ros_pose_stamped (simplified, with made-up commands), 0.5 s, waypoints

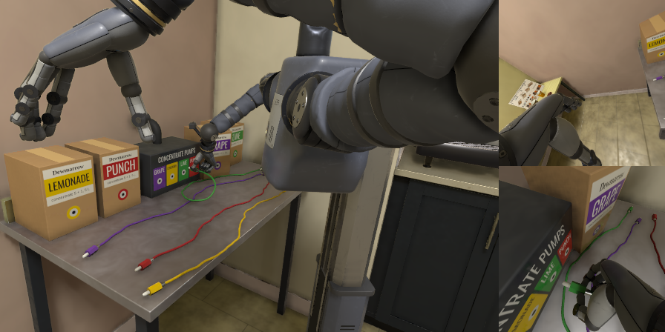R 343 -574 80, 52 5 -85, -51 -78 -36, 4, tips 18 33 106, 18 59 108, 6 45 63, -10 42 56, -22 42 51. L 386 314 441, 0 0 -100, -100 0 0, 96, tips 15 12 123, 21 -106 124, 4 -106 125, -13 -107 122, -28 -104 102. Base. Camera 237 682 523, -10 -95 -30, -99 8 8
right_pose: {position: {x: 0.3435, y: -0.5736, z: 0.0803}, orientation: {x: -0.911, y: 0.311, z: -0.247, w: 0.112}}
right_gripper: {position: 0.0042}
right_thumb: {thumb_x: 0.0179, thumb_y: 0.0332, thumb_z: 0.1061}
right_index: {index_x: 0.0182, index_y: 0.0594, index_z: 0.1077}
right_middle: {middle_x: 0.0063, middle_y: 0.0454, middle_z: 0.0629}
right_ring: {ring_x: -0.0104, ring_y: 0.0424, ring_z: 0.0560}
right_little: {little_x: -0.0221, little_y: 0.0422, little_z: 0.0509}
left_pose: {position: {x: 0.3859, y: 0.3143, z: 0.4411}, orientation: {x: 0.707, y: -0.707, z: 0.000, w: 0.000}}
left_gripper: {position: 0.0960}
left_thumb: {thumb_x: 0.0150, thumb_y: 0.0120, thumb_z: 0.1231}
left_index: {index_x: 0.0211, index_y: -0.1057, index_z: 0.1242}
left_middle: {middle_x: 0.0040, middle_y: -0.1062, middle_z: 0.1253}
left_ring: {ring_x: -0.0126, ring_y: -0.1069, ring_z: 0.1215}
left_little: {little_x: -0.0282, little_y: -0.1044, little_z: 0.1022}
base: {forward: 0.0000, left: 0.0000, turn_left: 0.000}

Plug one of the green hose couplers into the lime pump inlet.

right_pose: {position: {x: 0.3367, y: -0.5785, z: 0.0632}, orientation: {x: -0.900, y: 0.339, z: -0.251, w: 0.113}}
right_gripper: {position: 0.0000}
right_thumb: {thumb_x: 0.0201, thumb_y: 0.0549, thumb_z: 0.0922}
right_index: {index_x: 0.0232, index_y: 0.0384, index_z: 0.0942}
right_middle: {middle_x: 0.0063, middle_y: 0.0455, middle_z: 0.0629}
right_ring: {ring_x: -0.0106, ring_y: 0.0426, ring_z: 0.0557}
right_little: {little_x: -0.0217, little_y: 0.0422, little_z: 0.0510}
left_pose: {position: {x: 0.3856, y: 0.3148, z: 0.4409}, orientation: {x: 0.707, y: -0.707, z: 0.000, w: 0.000}}
base: {forward: -0.0004, left: 0.0000, turn_left: 0.001}
